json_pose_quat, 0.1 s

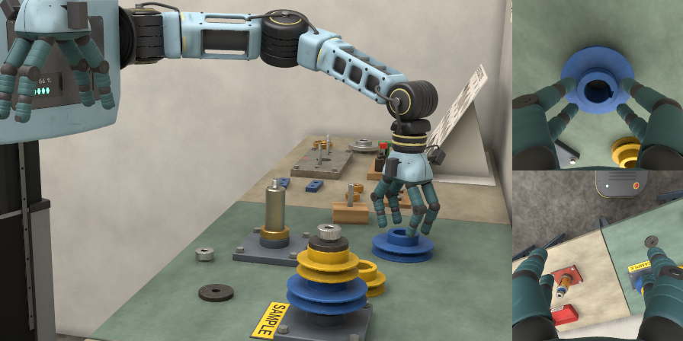R 355 -207 1173, 0 0 -100, 0 100 0, 112, tips 19 -66 131, 19 66 131, -19 66 131, -19 -66 131. L 573 372 915, 0 0 -100, 94 -34 0, 50, tips 18 34 131, 19 -33 131, -19 -33 131, -19 33 131. Base. Camera 1060 -793 1302, -55 80 -23, 82 57 1
{"right": {"position": [0.355, -0.207, 1.173], "rotation": [0.000, 0.000, -1.000, -0.001], "gripper": 0.112, "thumb": [0.019, -0.066, 0.131], "index": [0.019, 0.066, 0.131], "middle": [-0.019, 0.066, 0.131], "ring": [-0.019, -0.066, 0.131]}, "left": {"position": [0.573, 0.372, 0.915], "rotation": [0.001, 0.818, 0.576, -0.001], "gripper": 0.050, "thumb": [0.018, 0.034, 0.131], "index": [0.019, -0.033, 0.131], "middle": [-0.019, -0.033, 0.131], "ring": [-0.019, 0.033, 0.131]}, "base": [0.000, 0.000, 0.000]}

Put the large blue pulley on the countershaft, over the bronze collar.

{"right": {"rotation": [0.001, 0.000, -1.000, -0.001]}, "left": {"position": [0.573, 0.373, 0.899], "rotation": [0.001, 0.818, 0.575, 0.000], "gripper": 0.052, "thumb": [0.018, 0.034, 0.132], "index": [0.019, -0.034, 0.130], "middle": [-0.019, -0.035, 0.131], "ring": [-0.019, 0.035, 0.131]}}
